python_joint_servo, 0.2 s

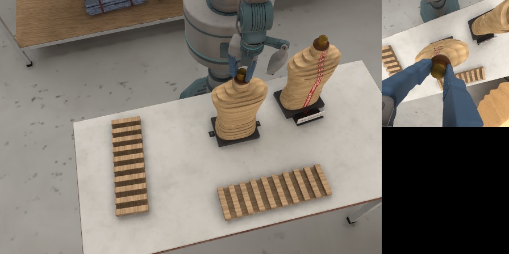R joints 12 13 126 0 42 26, 432 -87 373, 0 0 -100, 62 79 0, 30. Torso joints 262. Base. Camera 1042 -409 1283, -47 10 -88, 29 96 -5
arm.servo_j([0.209, 0.220, 2.191, -0.006, 0.729, 0.461])
arm.gripper.move(0.030)
torso.move(0.262)
base.move(0.000, 0.000, 0.000)

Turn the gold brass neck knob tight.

arm.servo_j([0.211, 0.218, 2.195, -0.004, 0.729, 0.622])
arm.gripper.move(0.000)
